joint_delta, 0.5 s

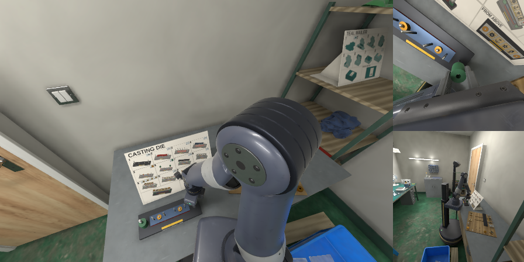R joints -50 25 125 4 31 -34, 225 211 106, -3 1 -100, 99 -15 -4, 33. Torso joints 537. Base. Head 9 45. Camera 20 167 765, 70 11 -71, 16 -99 0

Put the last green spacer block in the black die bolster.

R484575510469407543468 B500500500
